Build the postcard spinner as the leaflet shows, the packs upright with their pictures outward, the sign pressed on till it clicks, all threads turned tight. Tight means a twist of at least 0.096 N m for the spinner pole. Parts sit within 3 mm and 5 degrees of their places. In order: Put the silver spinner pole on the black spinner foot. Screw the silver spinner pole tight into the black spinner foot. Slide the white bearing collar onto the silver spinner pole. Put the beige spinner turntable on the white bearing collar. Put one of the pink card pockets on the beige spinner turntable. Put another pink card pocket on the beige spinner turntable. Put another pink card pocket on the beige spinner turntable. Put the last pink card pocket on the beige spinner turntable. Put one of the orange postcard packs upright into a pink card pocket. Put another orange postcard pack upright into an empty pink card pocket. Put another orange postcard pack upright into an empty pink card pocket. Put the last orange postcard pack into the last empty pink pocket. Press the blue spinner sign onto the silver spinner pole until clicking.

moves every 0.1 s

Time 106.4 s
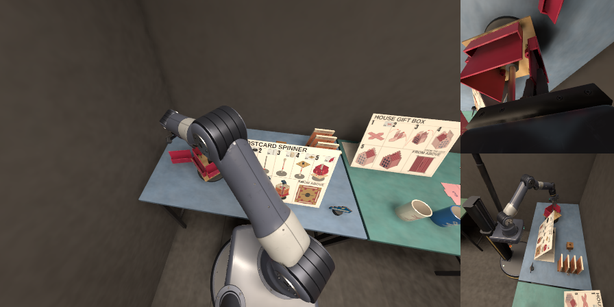C553 R460658379532591525443497582002e492562309 E510553

R502507498
R501510499
R501511500
R501512500
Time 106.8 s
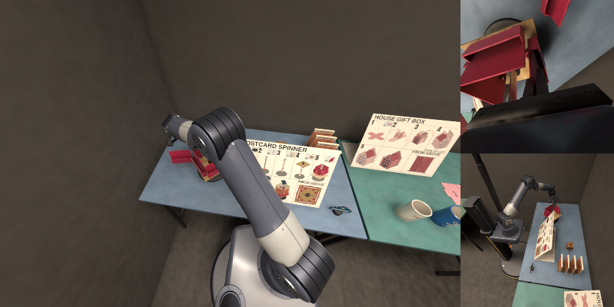C553 R460662378532591525443497582002e491564310 E510553

R501510500
R501505499
R501501499
hold
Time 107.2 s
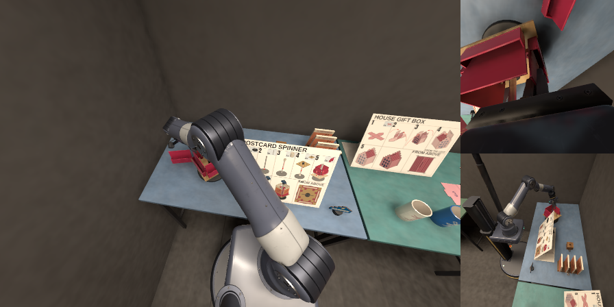C553 R460665379532591525443497582002e491566311 E510553

hold
R501499499500500500520
hold
hold
